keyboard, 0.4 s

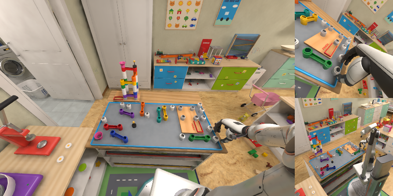R 499 661 341, 0 100 0, 6 0 100, 51, tips 21 30 177, 34 102 178, 9 102 178, -14 57 94, -30 55 84. Base. Camera 1536, 0 68 74, 100 0 0

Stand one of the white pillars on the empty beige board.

> a2 f10 w3 q1
